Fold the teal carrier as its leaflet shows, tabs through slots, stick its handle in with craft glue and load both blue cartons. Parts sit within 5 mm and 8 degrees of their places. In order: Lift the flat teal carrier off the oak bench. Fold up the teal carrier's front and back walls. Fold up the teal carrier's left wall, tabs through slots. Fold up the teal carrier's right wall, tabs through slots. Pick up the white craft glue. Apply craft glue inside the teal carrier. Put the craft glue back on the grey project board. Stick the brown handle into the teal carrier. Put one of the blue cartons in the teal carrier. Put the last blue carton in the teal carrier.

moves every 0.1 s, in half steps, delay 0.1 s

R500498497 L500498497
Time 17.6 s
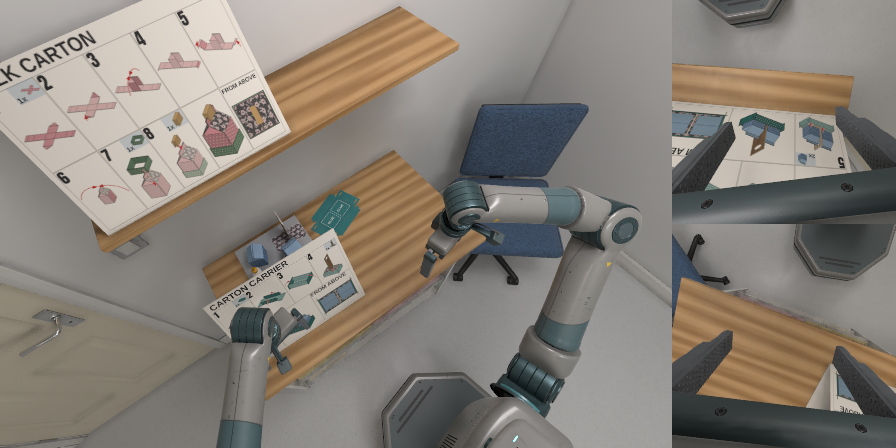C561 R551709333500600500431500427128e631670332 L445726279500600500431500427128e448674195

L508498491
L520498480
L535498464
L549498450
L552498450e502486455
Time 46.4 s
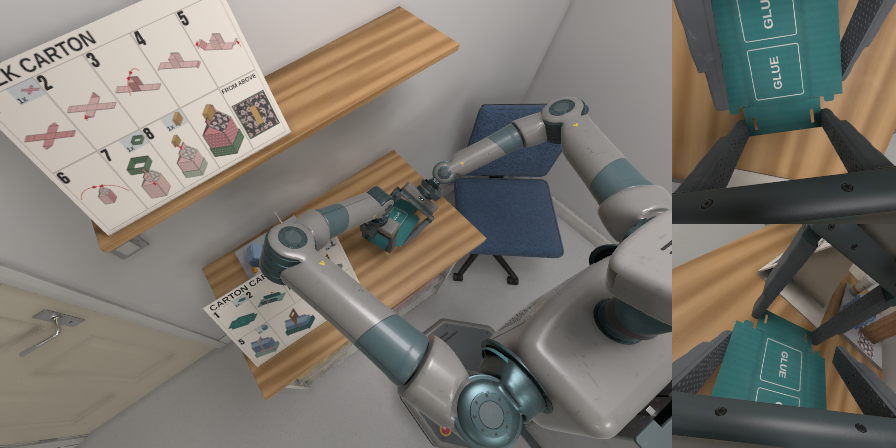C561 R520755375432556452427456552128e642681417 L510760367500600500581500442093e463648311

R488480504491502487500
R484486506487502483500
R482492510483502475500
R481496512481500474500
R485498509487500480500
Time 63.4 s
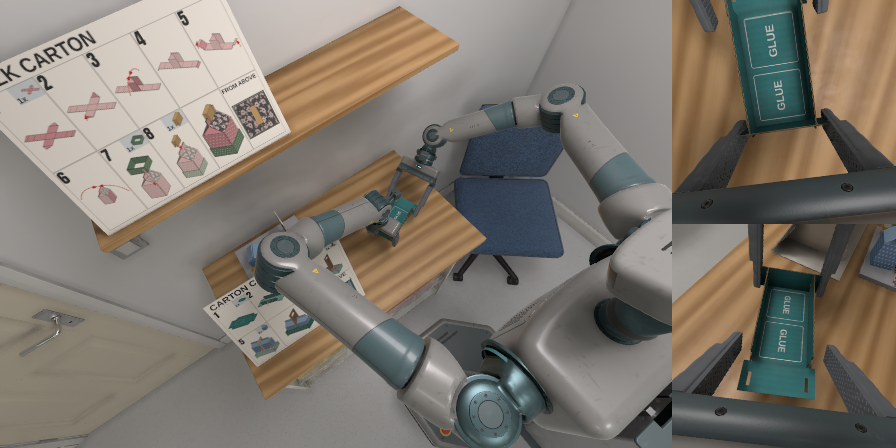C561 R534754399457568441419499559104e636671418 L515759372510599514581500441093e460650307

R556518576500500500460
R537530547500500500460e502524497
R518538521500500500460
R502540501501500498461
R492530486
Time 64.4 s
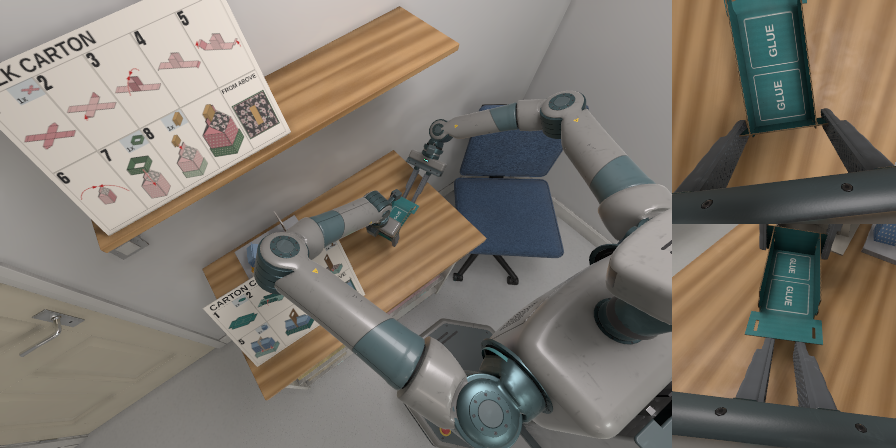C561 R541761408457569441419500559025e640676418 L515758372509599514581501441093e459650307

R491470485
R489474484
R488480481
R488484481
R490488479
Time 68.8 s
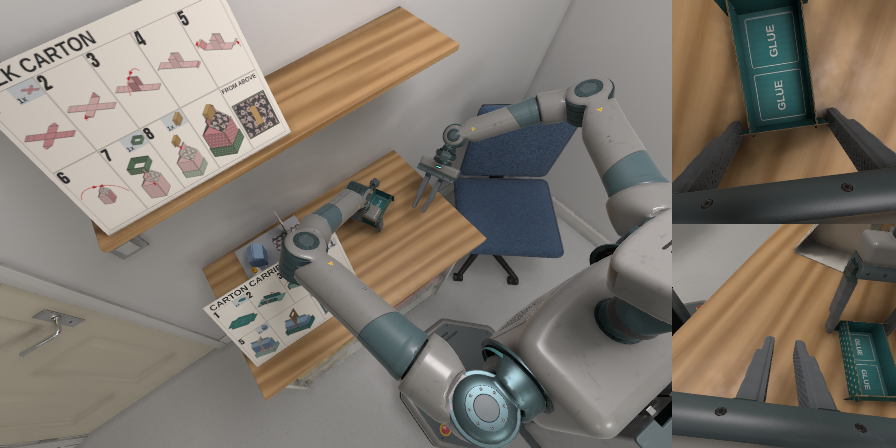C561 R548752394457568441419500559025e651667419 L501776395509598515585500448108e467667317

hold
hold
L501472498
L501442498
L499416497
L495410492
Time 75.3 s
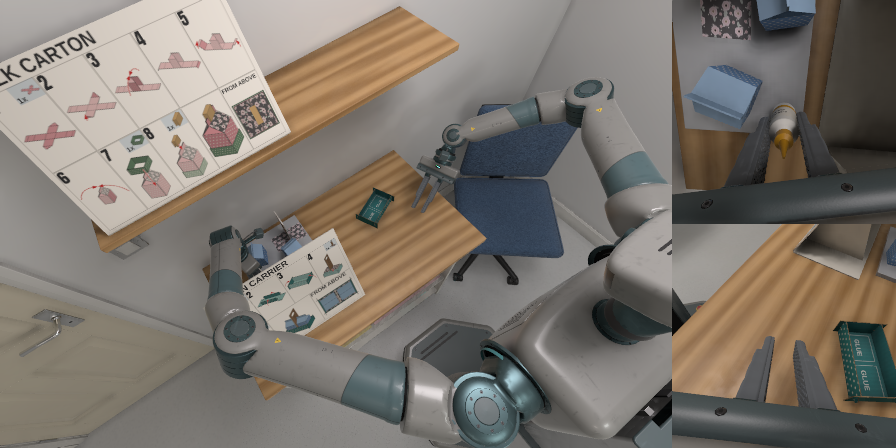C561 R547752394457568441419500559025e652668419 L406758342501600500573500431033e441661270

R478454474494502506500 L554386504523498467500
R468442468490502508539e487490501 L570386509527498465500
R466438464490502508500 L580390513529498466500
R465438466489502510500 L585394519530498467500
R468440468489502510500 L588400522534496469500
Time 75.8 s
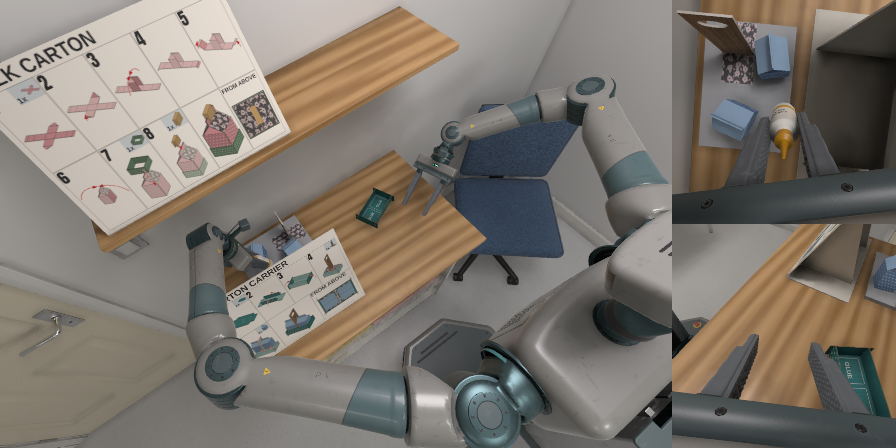C561 R541742388453563437420500559064e651666419 L419735344523596518573495432033e439655257

R468440468489502510500 L589404523535496470500
R471442467490502508500 L592408523535496470500e498502440
R469440466490502508500 L593410521535496470500e500506441
R470442469490502508500 L594412519535496470500e501506442
R468442468489502510500 L596414513537496471500
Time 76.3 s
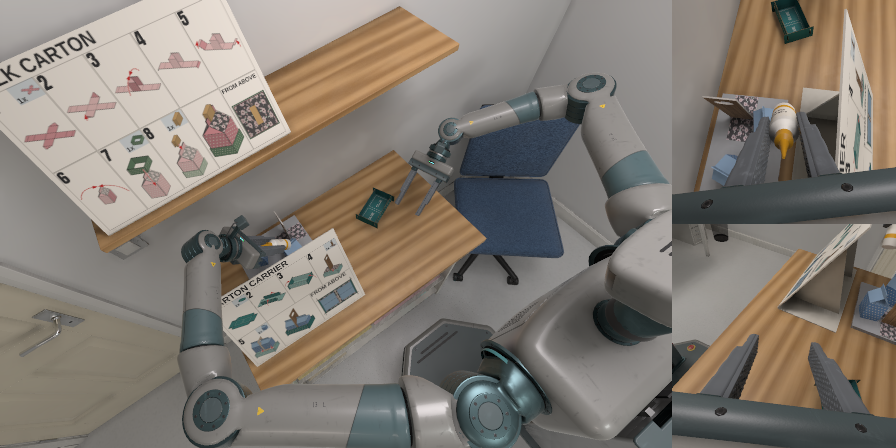C561 R534729381449555434421499561064e650664419 L438715349541581542575497433033e439654242

R468442468489502510500 L601418509537498471500
R471442467489502510500 L606424505537498471500
R469442466487502509500 L612438500535498470500
R468442465487504509500e478496501 L616450496536498469500
R466440464487504509500e478496501 L622468490536498469500e508528465
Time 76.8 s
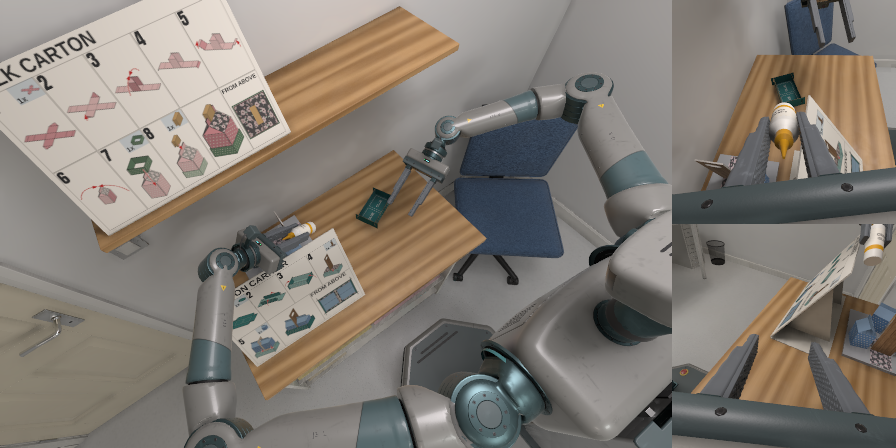C561 R527717375445546430422499562064e647664419 L459699351554557562576499435033e440657227

R464440463489502510500e487496499 L626482488535500470500e512538448
R464442463489502510500 L629496483535500470500e512544455
R465446461488502511500 L629506483534500472500
R462448462488502511500 L628510489535500470500
R464458460486502510500 L621514496533500471500e503562502
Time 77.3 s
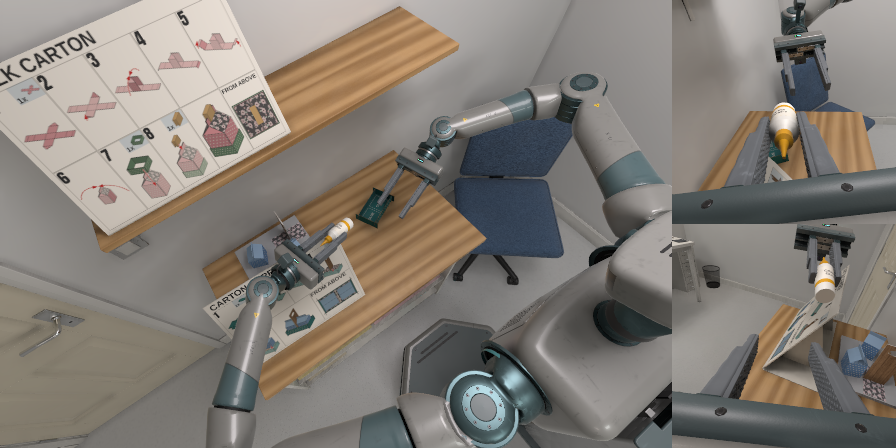C561 R518705367440536428423499564064e643663419 L486696348563526573576500435033e442665215

R469470466489502510500 L600512507528498475500
R478482474491502506500 L570508513521498482500
R489490484495502504500 L539502513
L518498505507500497500
R502496497 L507496500
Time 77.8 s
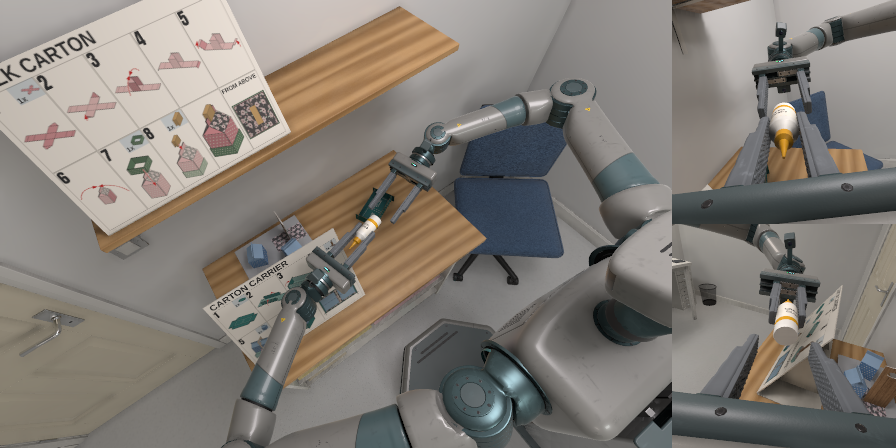C561 R512700361438528427424500565064e638666419 L503699350564504576576500436033e443678216

L504498498
hold
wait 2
R504498500
hold
hold
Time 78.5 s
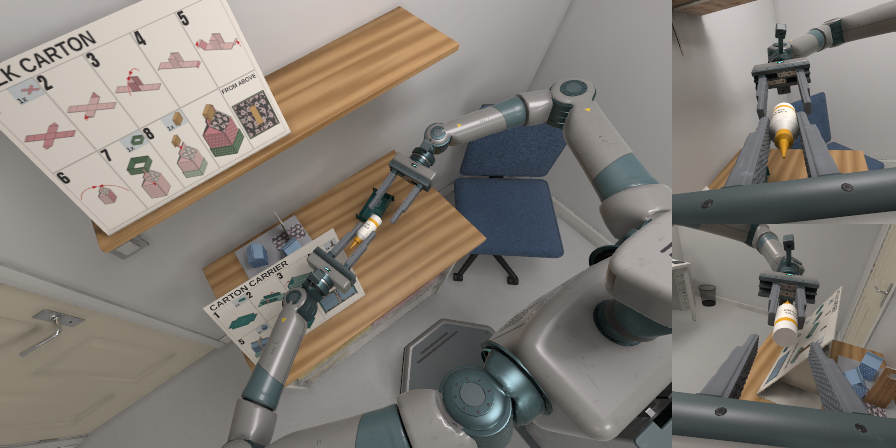C561 R512700361438528427424500565064e638667419 L503699350564504576576500435033e443678217

hold
R489498484
R475498465499500502500
R463498453
R462498452
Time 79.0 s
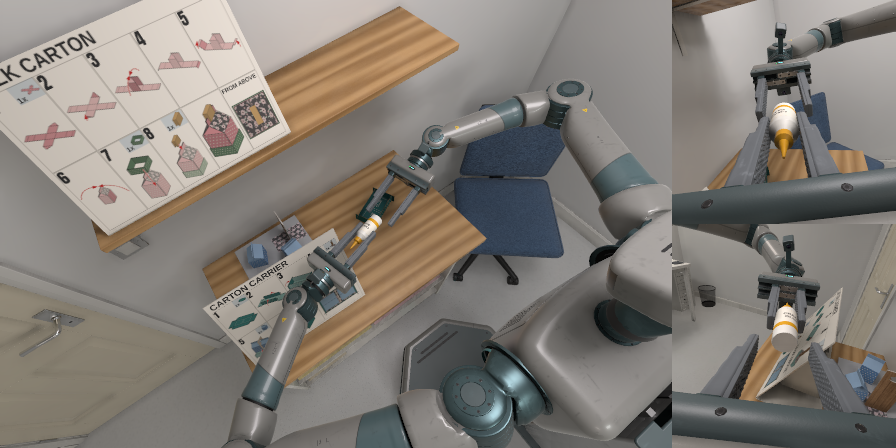C561 R510700358438527427424500565064e636667419 L503699350564504576576500435033e443678217

R474496467
hold
hold
R506498499500500500466
hold
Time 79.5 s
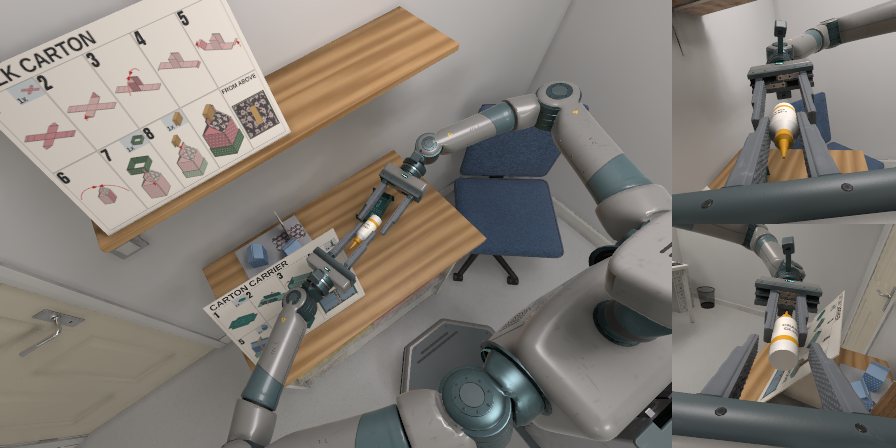C561 R505700352438527427424500565063e630667418 L503699350564504576576500435033e443678217

hold
hold
hold
R503498499499500502496
hold
hold
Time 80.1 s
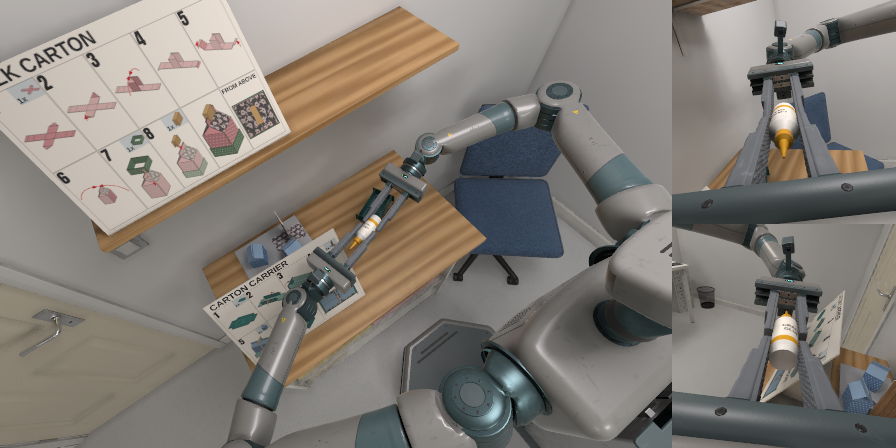C561 R505700352438527427424500565033e630667418 L503699350565504576576500435033e443678217

R503498499500500500500 L503498499501500498500
hold
hold
L504496500500500500540
L504496500500500500540
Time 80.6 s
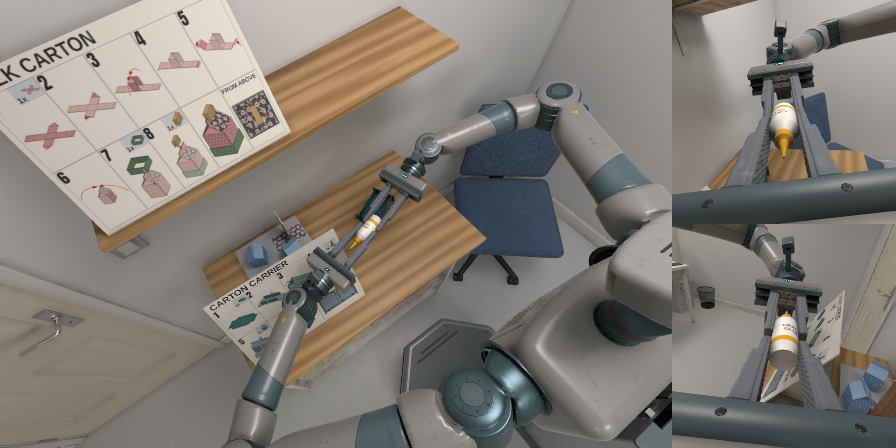C561 R505700352438527427424500565033e630667418 L503699350564504576576500435033e443678217

L504498500500500500532
hold
hold
hold
hold
hold
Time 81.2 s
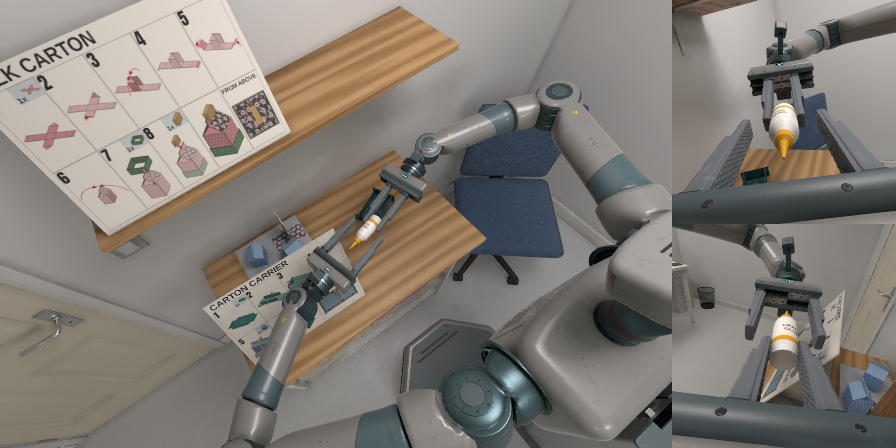C561 R505700352438527427424500565033e630668418 L503699350565504576576500435082e443678217

R506498502
R514508511507496497500
R523520524515492495500
R526532540526486493500e490456501
R524542551534482491500
R517544558539480487500
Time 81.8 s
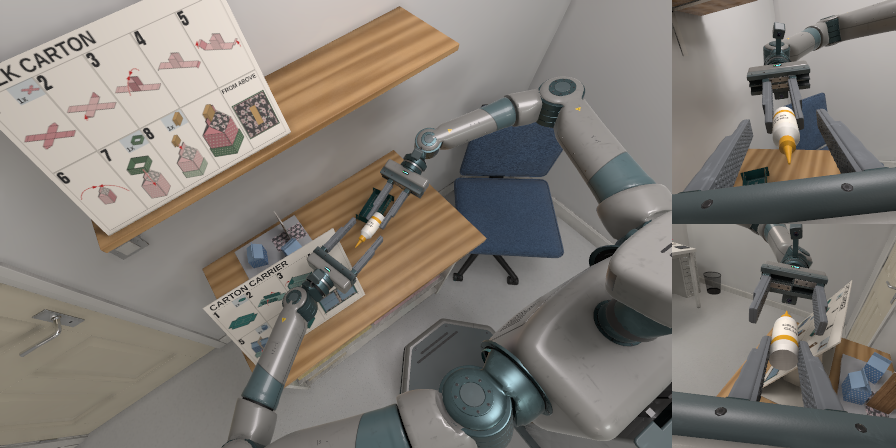C561 R508704357442536426420496560033e630664418 L503699350564504576576500435082e443678217

R510546559542480486500
R506544558542480486500
R504544557541480488500
R503542559541480488500
R503542559542480489500
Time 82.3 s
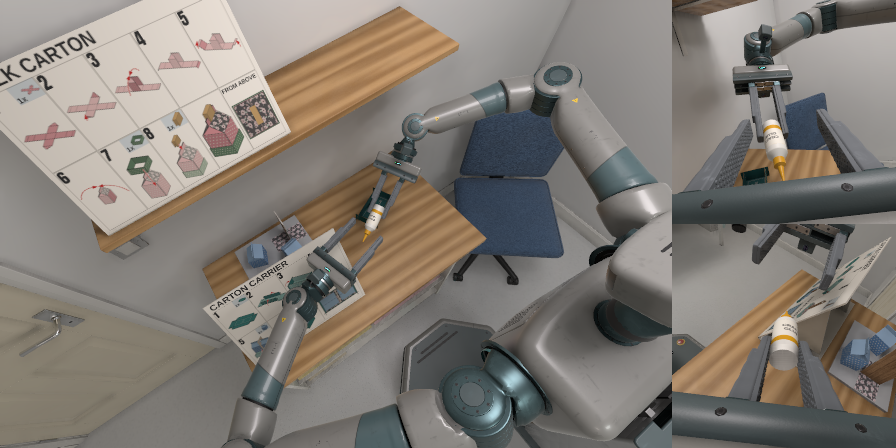C561 R510714370458562433411488545033e622652416 L503699350564504576576500435082e443678217

R504540562544482487500
R502540560544482487500e442456475
R502540560542482486500e439462473
R501540562541482488500e440466471
R500538564542482489500
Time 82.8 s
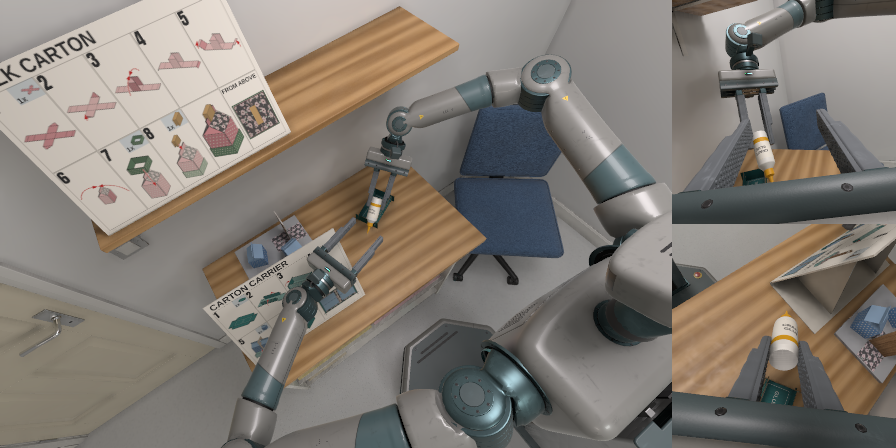C561 R509724383474583451405486527033e610643412 L503699350564504576576500435082e443678217

R502538565542482489500
R503536563542482489500
R503536563542482486500
R502532565542482486500
R499530566542482486500
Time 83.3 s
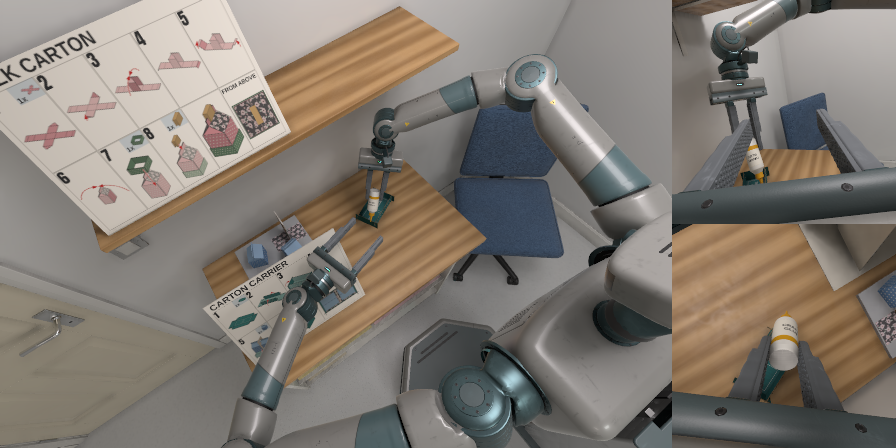C561 R509732397487596477401489509033e599637406 L503699350564504576576500435082e443679217

R500532564542482486500
R501534558541482488500e449512475
R503534544535484489500e459524483
R503532528526488493500e470528491
R503520514515494495500e480524494
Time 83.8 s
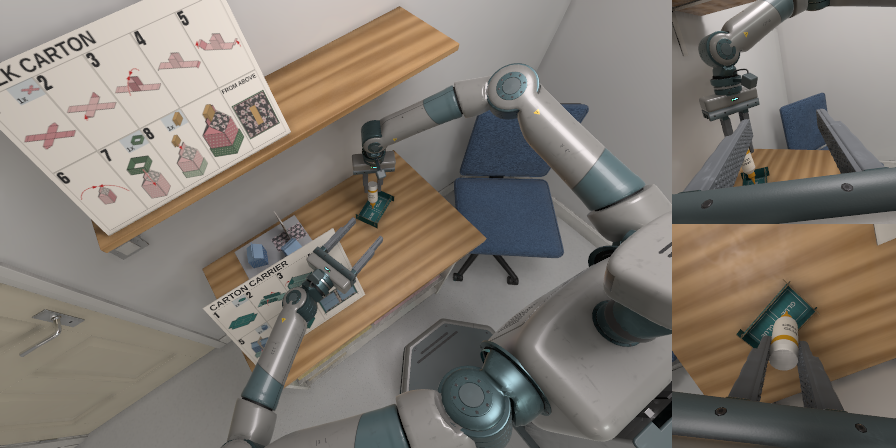C561 R509740410498600504400498494033e589637400 L503699350564504576576500435082e443679217

R503508507e488516497
Re494510498
hold
R504498498
R504500498
R506510499
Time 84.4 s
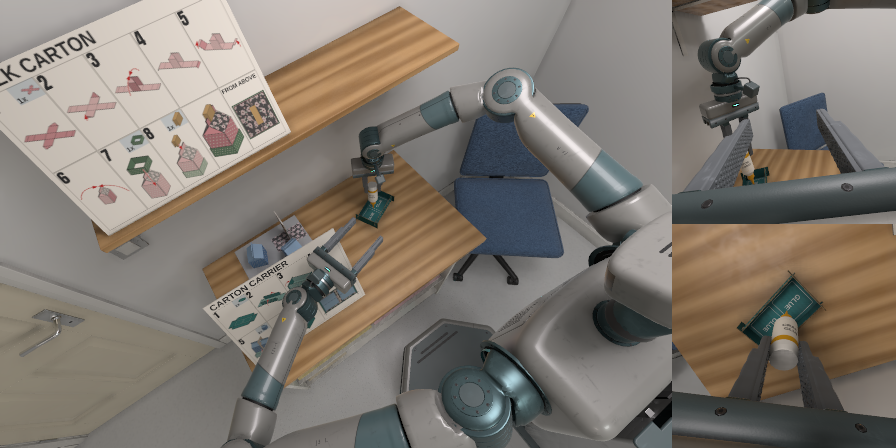C561 R509742411499600509400500492033e587639399 L503699350565504576576500435082e443679217

R508522498
R508538498
R507548500
R504548500
R503540499
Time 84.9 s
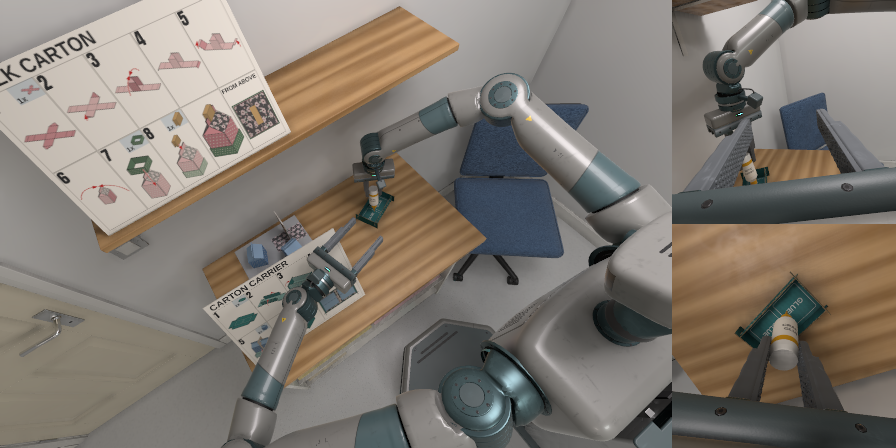C561 R509749411499600509400500492033e586642400 L503699350564504576576500435082e443679217

R503530499
R501518498
R503510499
hold
L503498499
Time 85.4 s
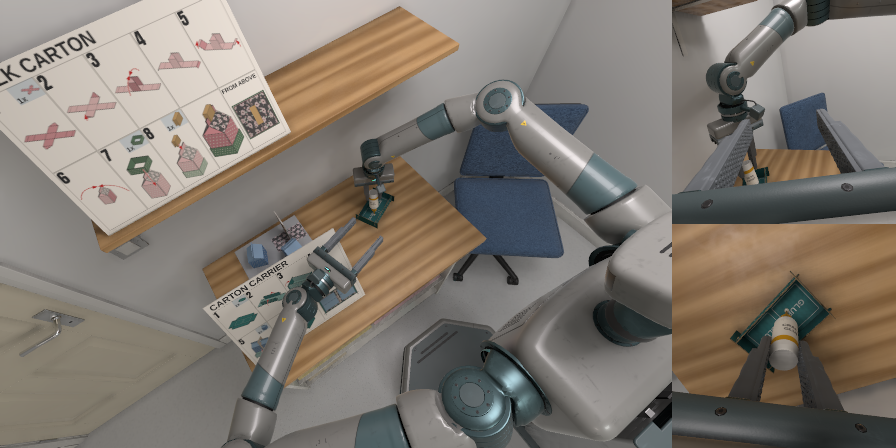C561 R509754411499600509400500492033e585647400 L503699350564504576576500435082e443678217

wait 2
R504500498
R503496495
R504494486
R503494476
R497494475
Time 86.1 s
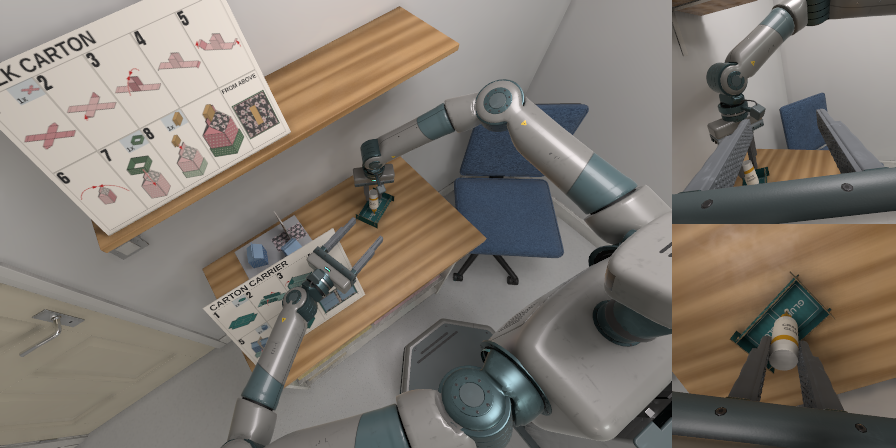C561 R509754410499600509400500493033e585647400 L503699350565504576576500435082e443679217

R489496476
R479498484
R475498494
R477498507
R484498518
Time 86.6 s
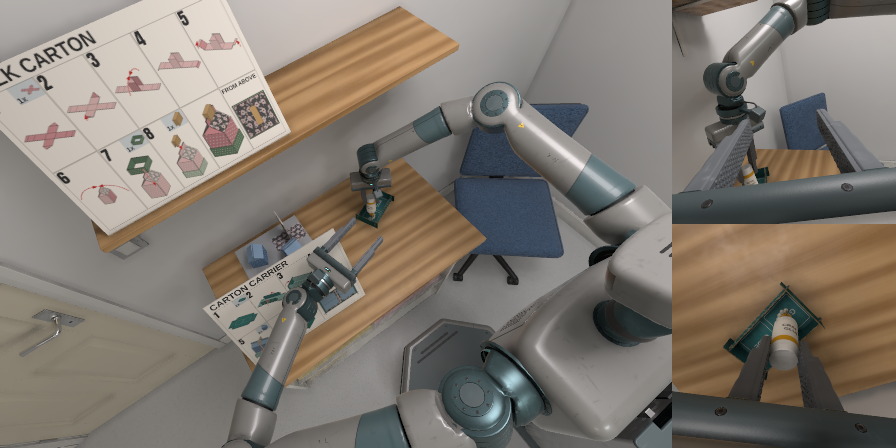C561 R506754406500600509400500492033e582647398 L503699350564504576576500435082e443678217

R494498525
R505496527
R516496524500498500500
R524496518
R531490515
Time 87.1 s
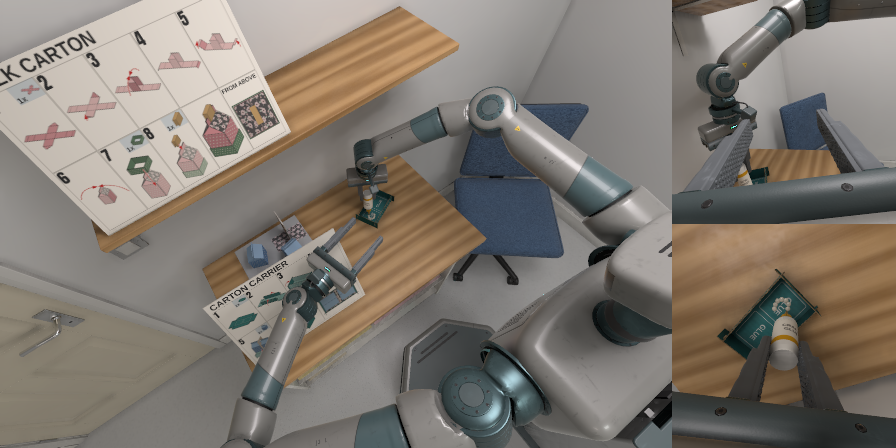C561 R504754411499600509400500492033e582649398 L503699350564504576576500435082e443678217

R534484517
R533484526
R531490534
R521504537
R511512538
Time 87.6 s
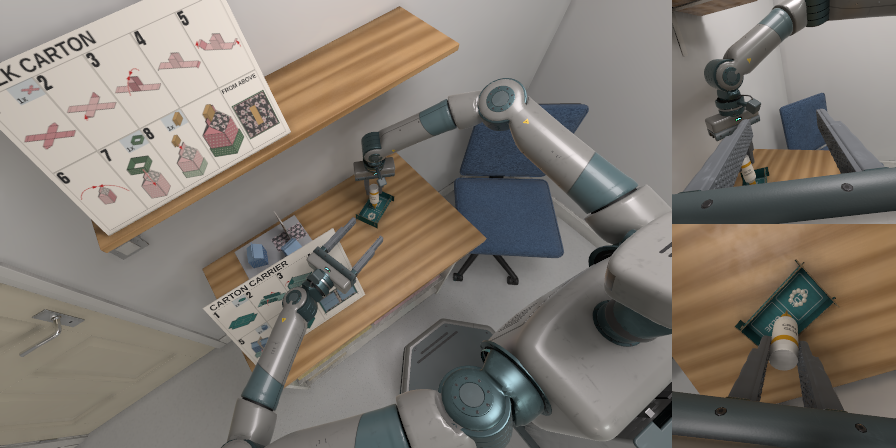C561 R511752416499600509400500492033e588647402 L503699350565504576576500435082e443678217

R504512535
R503504533
R509500527
R519498522
R527496513
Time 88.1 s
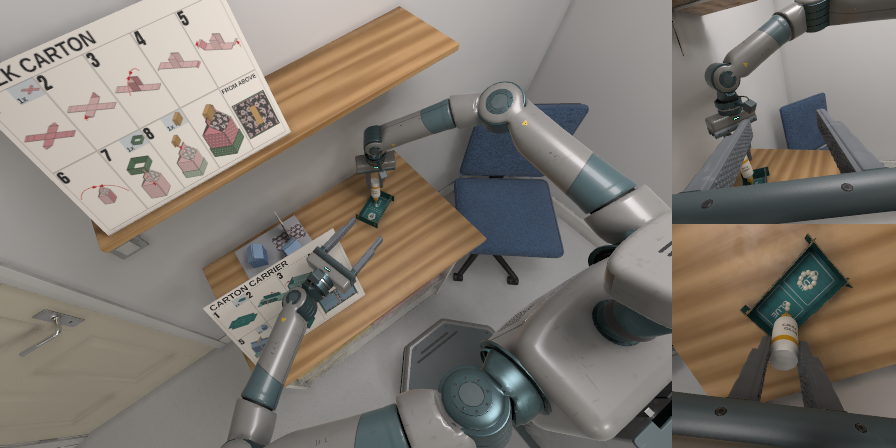C561 R512754424500600508400500492033e589651403 L503699350564504576576500435082e443678217

R531496503
R528496489
R525498480
R513498473
R503498473
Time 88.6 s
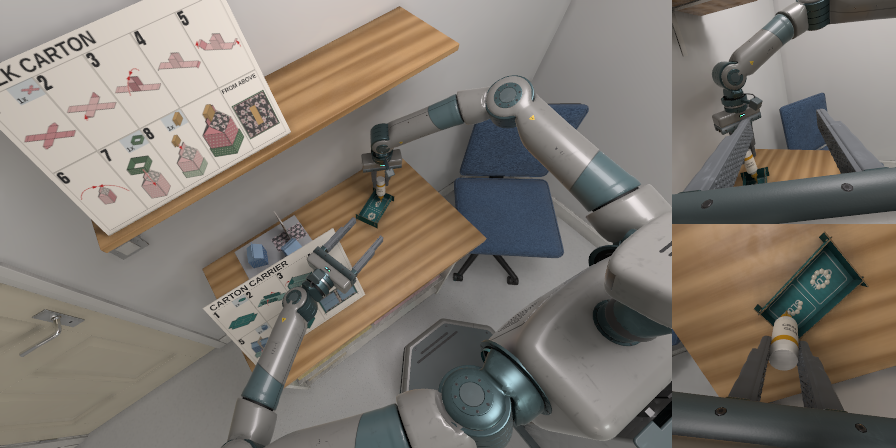C561 R517754424499600509400500492033e593649405 L503699350565504576576500435082e443678217

R489498476
R481494481
R483472489
R490448496
R493428503
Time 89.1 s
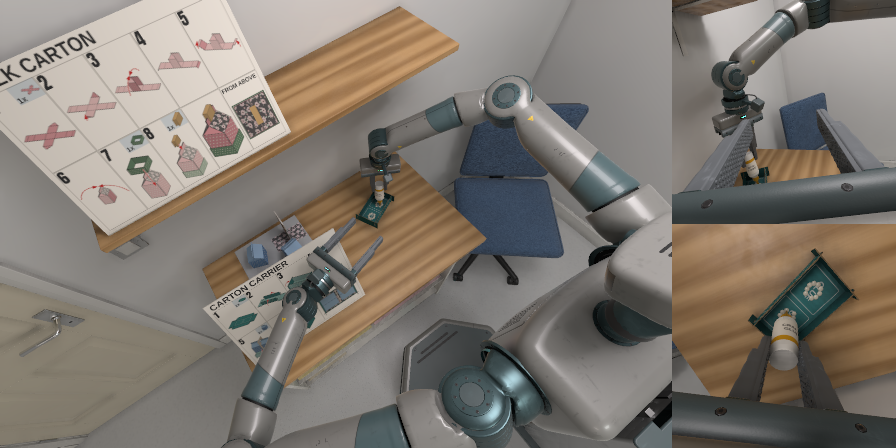C561 R515753419500600509400501492033e591648404 L503699350564504576576500435082e443678217

R495428504
R498448503e495476492
hold
hold
hold
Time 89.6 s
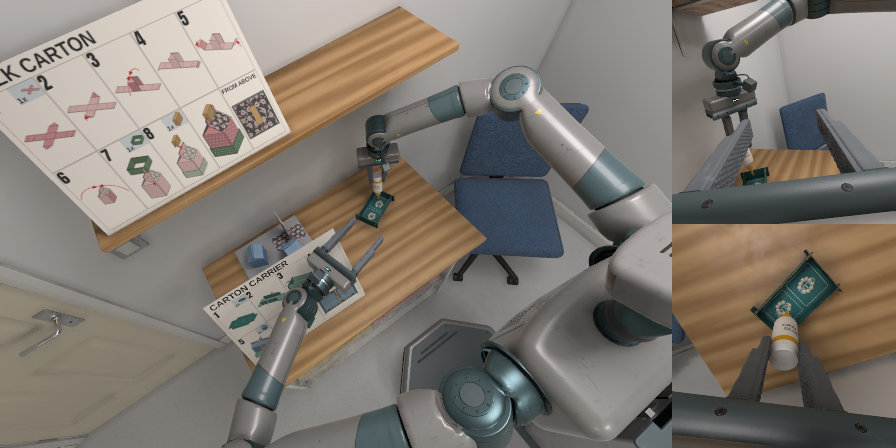C561 R513741420500600509400500492033e592641403 L503699350565504576576500435082e443678217

hold
R502490485493504503500
R503482469484508506500
R502472449473514509500
R500468436465518511500
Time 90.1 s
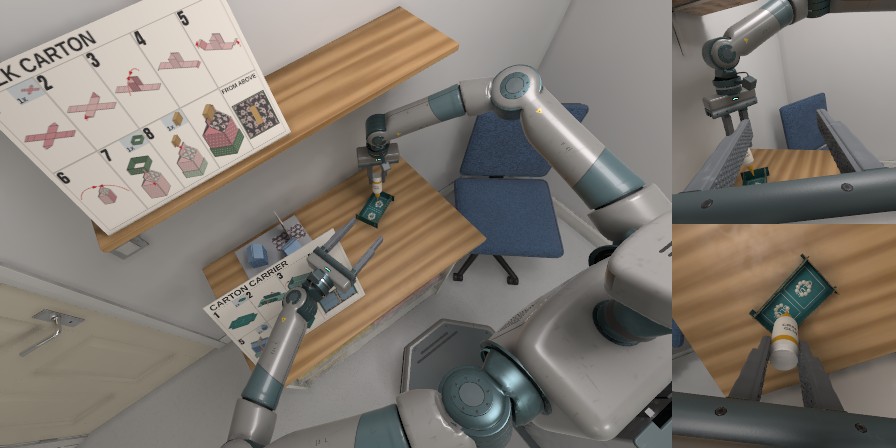C561 R513740418498600505400499494033e593641404 L503699350565504576576500435082e443678217

R501464427461518513500
R500462425458520514500
R500460425458520514500
R499460423458520514500
R499458426460520515500
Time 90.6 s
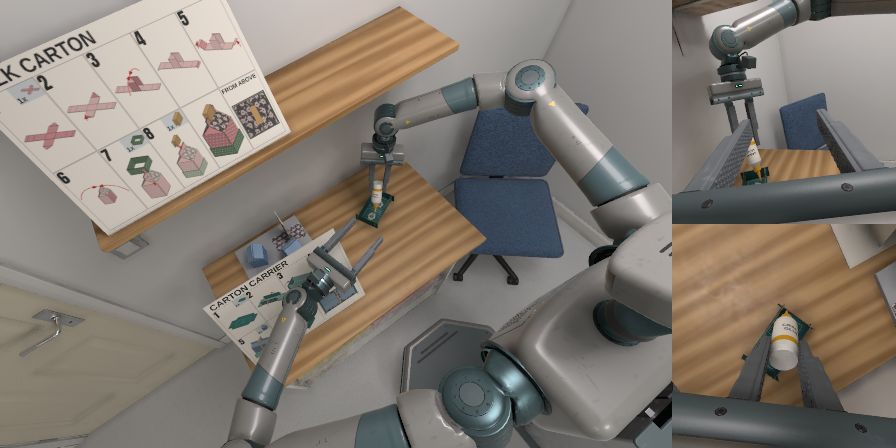C561 R512733403488597479401490509033e602643408 L503699350565504576576500435082e443678217

R499458426460520515500e544522521
R501458427458520514500e542526520
R499458426458518514500
R501456427458518514500
R500456429459518512500
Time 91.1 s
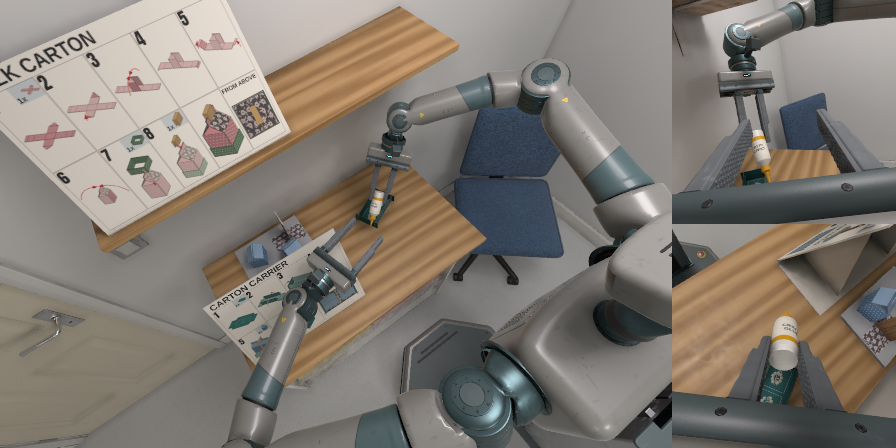C561 R512724387474585454405486528033e613647413 L503699350565504576576500435082e443678217

R500454429458520514500
R499454431458520514500
R499454431458520514500
R499454431458520514500
R496452431460520515500
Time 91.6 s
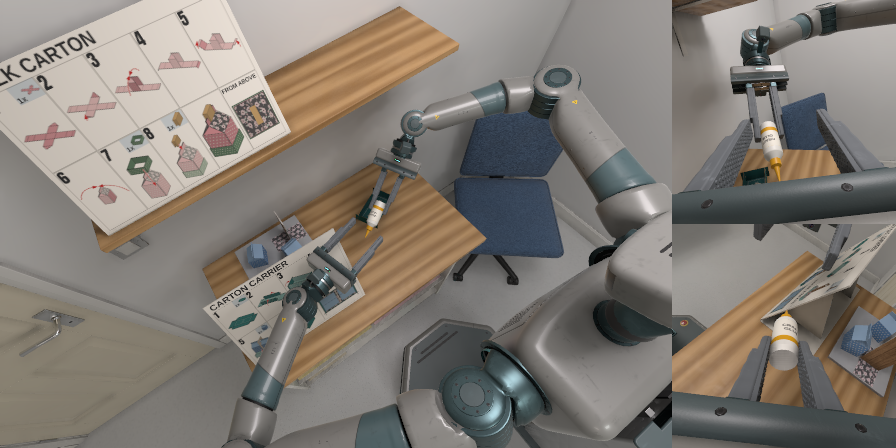C561 R511715372458564436412488546033e623655417 L503699350565504576576500435082e443678217

R495450433460520515500e538548507
R489446431460518515500e528552504
R482446434461518513500 L503498499500500500474
R479452444466514512500
R479464458473512509500
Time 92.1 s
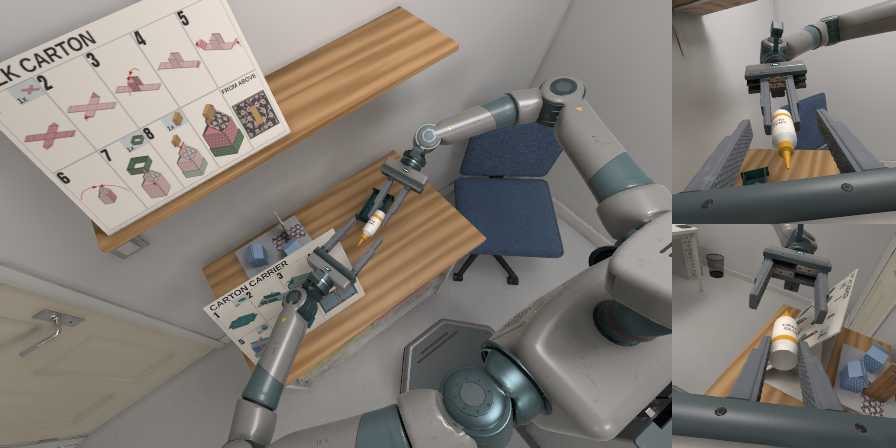C561 R508704357443539428421496561033e631665418 L503698350565504576576500435082e443678217

R486478477
hold
hold
L504498498500500500474
hold
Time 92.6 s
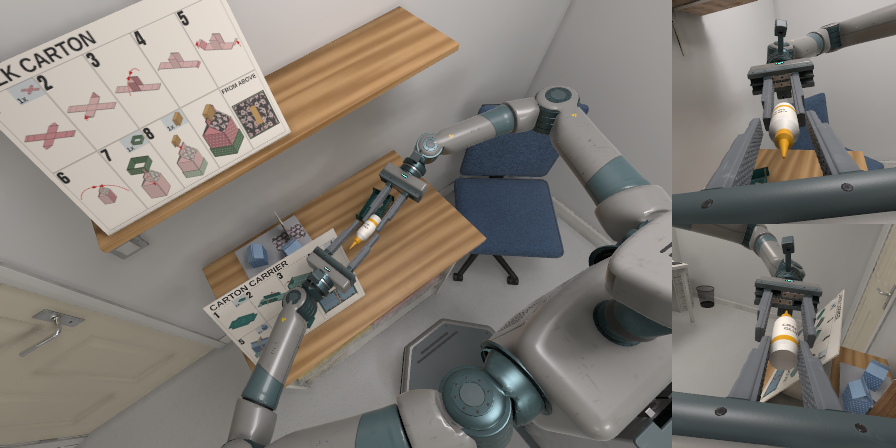C561 R505700352437528427424500565033e630671418 L503699350565504576576500435056e443679217

hold
hold
L503498499500500500496
hold
hold
R504498500499500502537
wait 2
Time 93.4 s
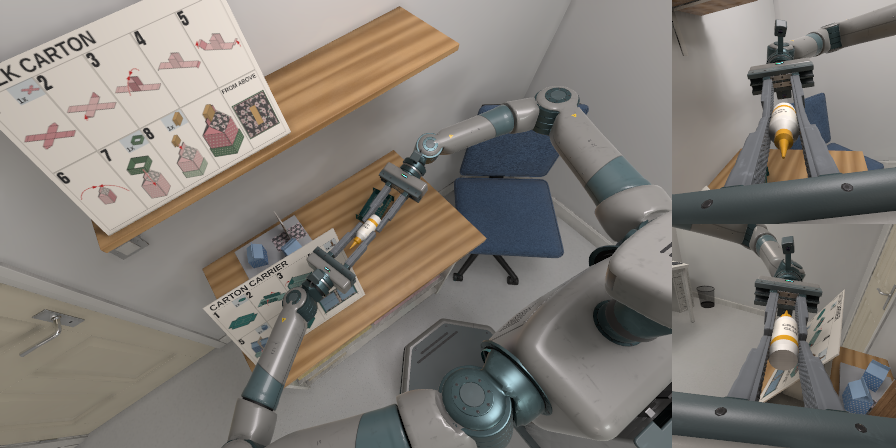C561 R505700352437528427424500565050e630671418 L503699350564504576576500435033e443679217

R504498498
hold
hold
R504498498 L494498491498500503500
R507498497 L476500475494500506500
R513498494 L447502460489500510500
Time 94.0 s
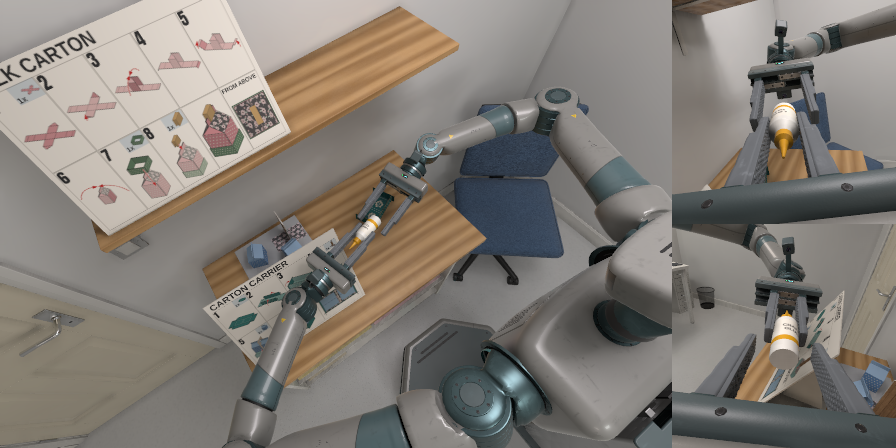C561 R505700352437527427424500565070e631672418 L502699349564505576576500435033e443678216

R520498491 L418500446484500514500
R525498490 L395494450479500515500
R529498488 L380488465475500517500
R530498486 L375484487473498521500
R532498487 L371480509472496522500
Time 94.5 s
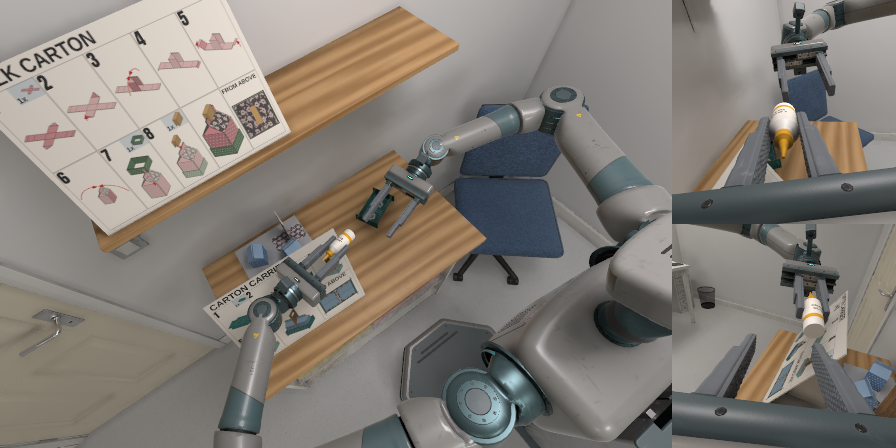C561 R509700350437527427424500565070e634671418 L482698340563521574576499435033e445669206

R534498488 L372486526469496523500
R536498485 L374496534465496525500e473470576
R537498483 L380514536464496527500e473470587
R537498483 L389532534461496528500e479468593
R537498483 L400552524461496528500e481474594
